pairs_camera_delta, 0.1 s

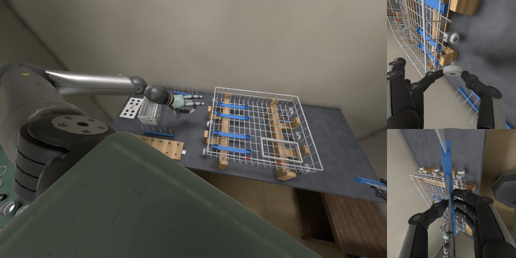R 609 183 407, -14 -14 98, -24 97 10, 9, tips 0 -15 145, 23 12 146, 0 12 147, -23 12 147. L -14 -114 738, 67 18 72, -71 41 56, 33, tips 0 28 145, 23 -90 138, 0 -22 147, -23 -91 139. Base. Camera 732, 0 -53 -85

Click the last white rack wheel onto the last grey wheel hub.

R: position x=-1 y=+0 z=-1 rotation rx=+0.0 ry=+0.1 rz=+0.0 grip=-9 thumb thumb_x=+0 thumb_y=+12 thumb_z=-5 index index_x=+0 index_y=-6 index_z=-2 middle middle_x=+0 middle_y=-7 middle_z=-3 ring ring_x=+0 ring_y=-7 ring_z=-3 | L: position x=-1 y=+0 z=+0 grip=-15 thumb thumb_x=+0 thumb_y=-4 thumb_z=-1 index index_x=+0 index_y=+0 index_z=+0 middle middle_x=+0 middle_y=+5 middle_z=-2 ring ring_x=+0 ring_y=+0 ring_z=+0 | base forward=+18 left=-20 turn_left=+0.0
